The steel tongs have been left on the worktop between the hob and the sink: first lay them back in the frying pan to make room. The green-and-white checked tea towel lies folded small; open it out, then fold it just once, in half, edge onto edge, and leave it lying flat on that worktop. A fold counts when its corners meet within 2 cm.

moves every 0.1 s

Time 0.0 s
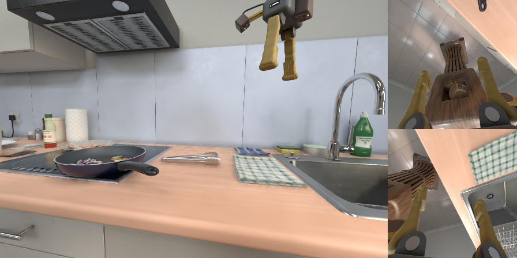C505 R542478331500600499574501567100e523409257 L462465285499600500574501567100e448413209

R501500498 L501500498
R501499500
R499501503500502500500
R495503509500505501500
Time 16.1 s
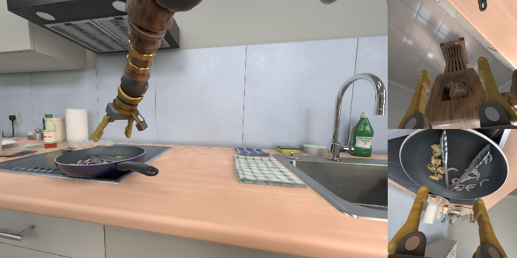C505 R426518383447576537443500418095e496450299 L462465285499600500574501567100e448412208

R510498497500499500460
R518498495500498498460
R531498493499495494460
R543498491499492490460
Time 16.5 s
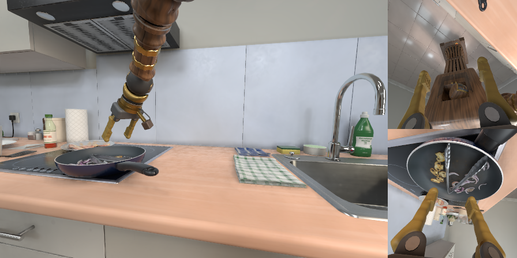C505 R431518383449578536445502417061e498446298 L462465285499600500574501567100e448412208

R558497489498489486475
R570497488497487483500
R579497487497485481500
R583498486497484480500e513493507
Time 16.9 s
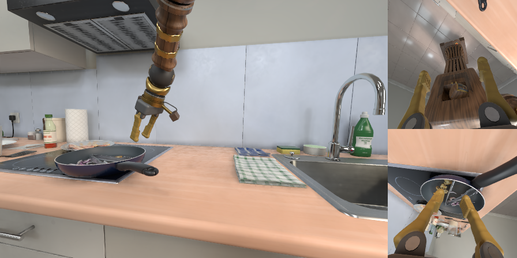C505 R456517379461589526461510408036e505437298 L462465285500600500574501567100e448412208

R584500486497483480500e512495508
R582502486496482481500
R580506486496480483500
R578509487497478485500
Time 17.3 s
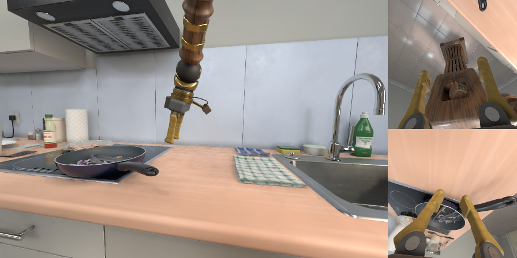C505 R483519375476596516485513402036e513429297 L462465285500600500574501567100e448412208

R575514487497475487500
R572516488497474488500
R571518488497473489500
R570519488497473490500
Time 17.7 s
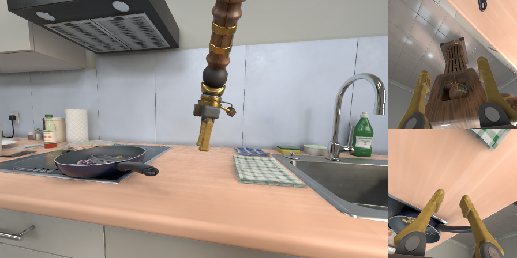C505 R508525371486599507518509402036e524426301 L462465285500600500574501567100e448412208

R569519488497473491500
R565518488497474491500
R557516490497477492500
R548513492498481493500
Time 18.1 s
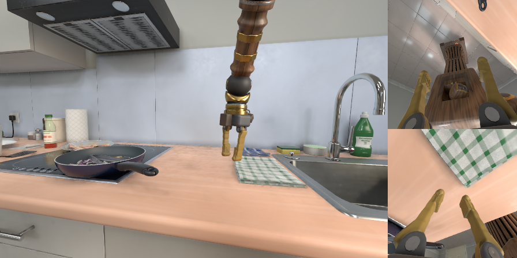C505 R527530368494600501544504410036e535425307 L462465285500600500574501567100e447412208

R536509493499486495500
R525505495499491496500
R514502497500495498500
hold
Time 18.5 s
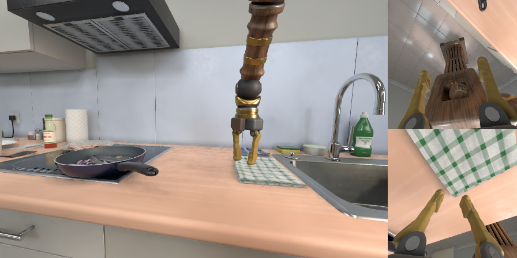C505 R537533367499600499557500418036e539425309 L462465285500600500574501567100e447412208

hold
hold
R502503498500500499500
R503508498
R505516498500499499500
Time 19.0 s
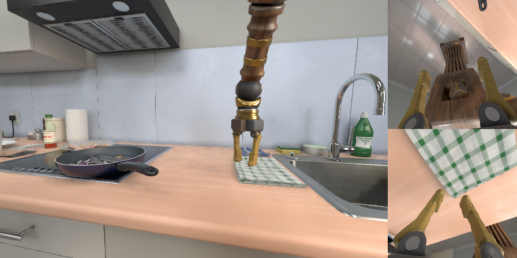C505 R537534367499600500557500418036e539426309 L462465285499600500574501567100e448412208

R507523499
R507525499500499499500
R505523499
R503517499
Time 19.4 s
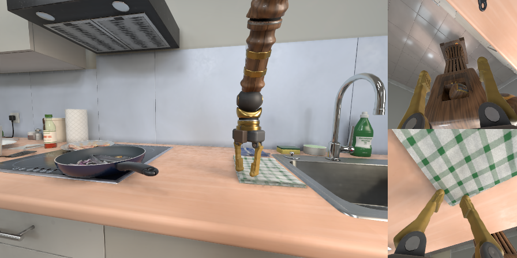C505 R539543367500600499558499418036e539430313 L462465285499600500574501567100e447412208

R502511498
hold
hold
hold
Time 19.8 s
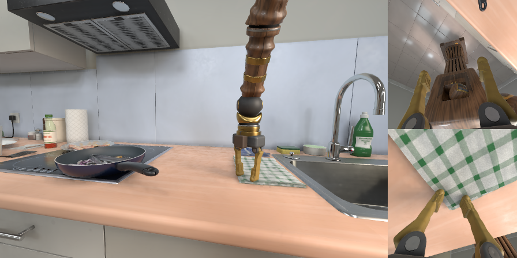C505 R539546367501600499558499418036e539432315 L462465285499600500574501567100e448412208

L501500499
hold
hold
hold
R501501499
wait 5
R500501497
R497501495
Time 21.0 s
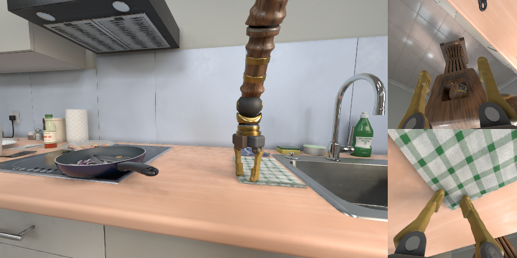C505 R539546367501600500558499418036e539432315 L462465285499600500574501567100e448413209

R492502491
R485502486
R479501481
R474501477
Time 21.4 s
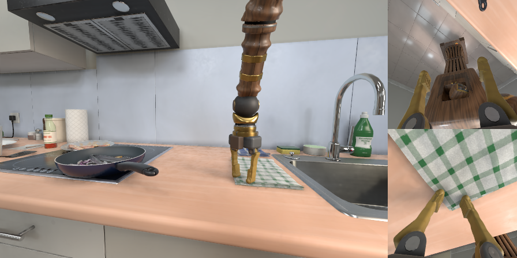C505 R535546363501600500558499418036e536431313 L462465285499600500574501567100e448413209

R471502475
R469502473
R469502472
R469502472
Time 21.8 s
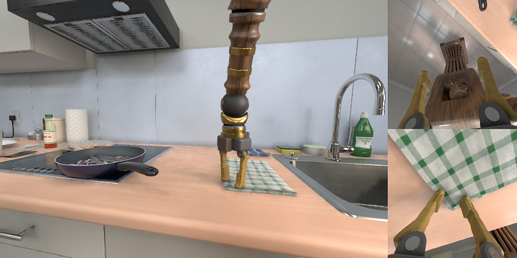C505 R524546355501600500558500418036e529428308 L462465285499600500574501567100e448413209

R469502473
R469502473
R469502473
R468502472
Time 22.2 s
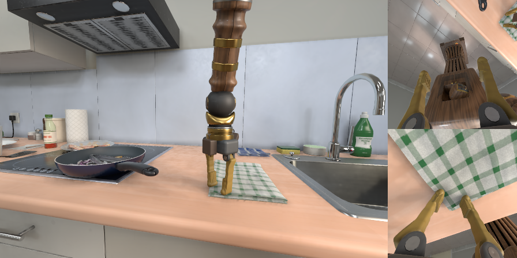C505 R514546346501600500558500418036e521427301 L462465285499600500574501567100e448413209

R468502472500501501500
R468502473
R469502473
R469502473
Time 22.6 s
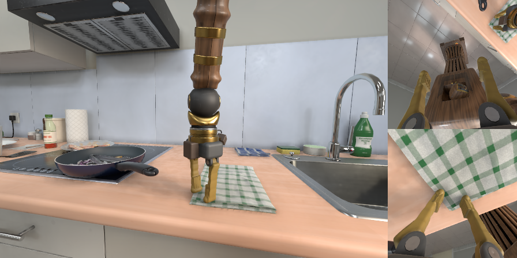C505 R503546338501600501557500418036e514426294 L462465285499600500574501567100e448413209

R470502473499500500500
R473502475
R478502479
R484502485
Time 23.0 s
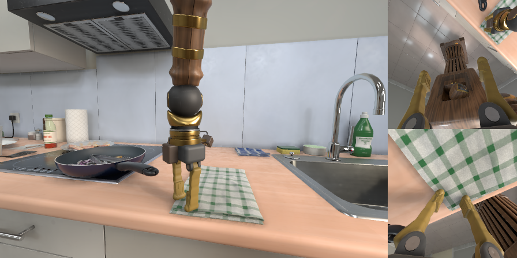C505 R493546330501600500557500418036e508426287 L462465285499600500574501567100e448413209

R490502490
hold
hold
hold
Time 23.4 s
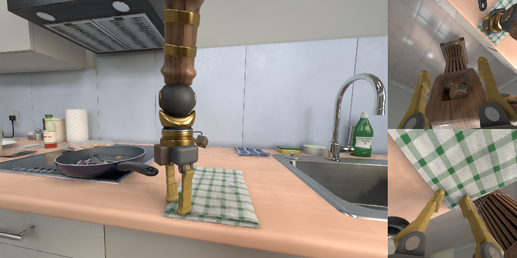C505 R490546328501600500557500418036e507426285 L462465285499600500574501567100e448413209

hold
R501503498500500500490
R501503498500500500490
R501503498500501500490
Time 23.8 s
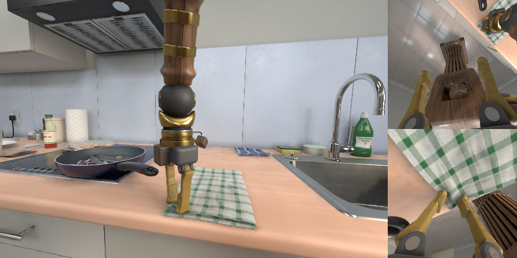C505 R490546328501600500557500418026e507426285 L462465285499600500574501567100e448413209

R501502498500501500490
R501503498500500500490
R501502498500500500492
R502502498499500500492
